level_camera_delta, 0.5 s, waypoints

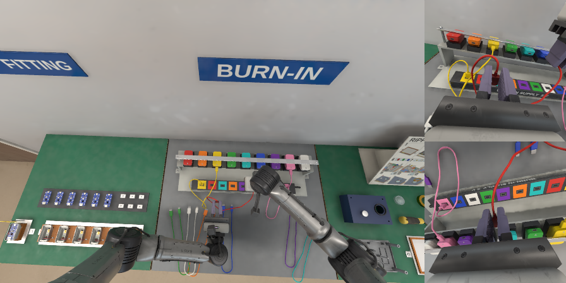R 171 771 99, 0 100 0, -100 0 4, 11. L 19 791 32, 4 5 100, 100 0 -4, 15. Base. Head 0 69. Camera 940, 0 93 36, 100 0 0

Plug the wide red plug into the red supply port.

R516516503500500500489 L516561563499501500485 B500500500
